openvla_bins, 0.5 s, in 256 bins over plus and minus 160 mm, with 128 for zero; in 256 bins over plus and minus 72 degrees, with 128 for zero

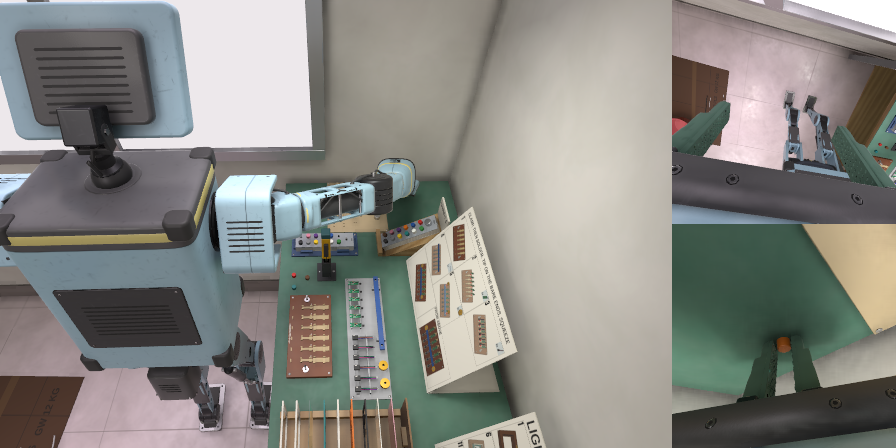R 250 -117 1561, 22 24 94, -88 -37 30, 17. L -695 -324 1133, 0 63 77, 100 -3 2, 110. Base. Camera 1146, 0 -64 -77

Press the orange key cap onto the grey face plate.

127 120 118 128 128 129 0 128 128 128 128 128 128 255 128 128 128
